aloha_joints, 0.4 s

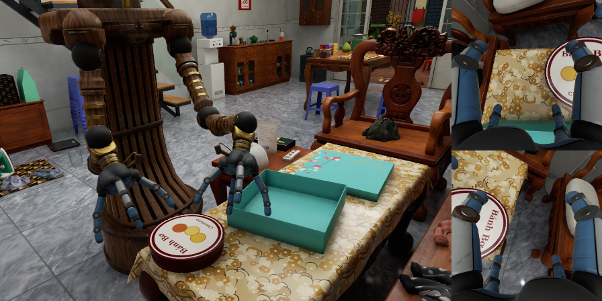R joints 49 10 -25 118 15 -85 97, 697 -465 189, 69 -7 -72, -33 -92 -22, 195, tips 0 -110 179, 109 0 179, 0 109 179, -109 0 179. L joints -20 44 -6 64 30 -72 72, 860 -222 189, 32 -60 -73, -73 -65 22, 195, tips 0 110 179, 110 0 179, 0 -110 179, -110 0 179. Torso joints 152. Camera 1457 -853 714, -65 66 -37, 72 69 -4
[-0.346, 0.762, -0.106, 1.116, 0.518, -1.251, 1.253, 1.00, 0.000, 0.110, 0.179, 0.110, 0.000, 0.179, 0.000, -0.110, 0.179, -0.110, 0.000, 0.179, 0.847, 0.181, -0.438, 2.068, 0.270, -1.479, 1.695, 1.00, 0.000, -0.110, 0.179, 0.109, 0.000, 0.179, 0.000, 0.109, 0.179, -0.109, 0.000, 0.179, 0.152]

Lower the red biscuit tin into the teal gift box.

[-0.345, 0.770, -0.106, 1.125, 0.517, -1.267, 1.261, 1.00, 0.000, 0.110, 0.179, 0.110, 0.000, 0.179, 0.000, -0.110, 0.179, -0.110, 0.000, 0.179, 0.842, 0.195, -0.436, 2.079, 0.272, -1.501, 1.706, 1.00, 0.000, -0.110, 0.179, 0.109, 0.000, 0.179, 0.000, 0.109, 0.179, -0.109, 0.000, 0.179, 0.110]
